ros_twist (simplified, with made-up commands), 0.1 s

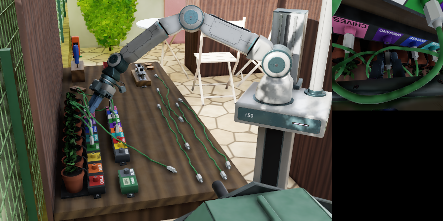R 423 -661 82, 62 -25 -74, 37 93 0, 15. Base. Camera 1598 256 699, -83 -40 -39, -44 90 0

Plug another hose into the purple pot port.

twist: {linear: {x: 0.000, y: 0.000, z: 0.000}, angular: {x: 0.00, y: -0.03, z: -0.01}}
gripper: {position: 0.000}
cmd_vel: {linear: {x: 0.000, y: 0.000}, angular: {z: 0.00}}
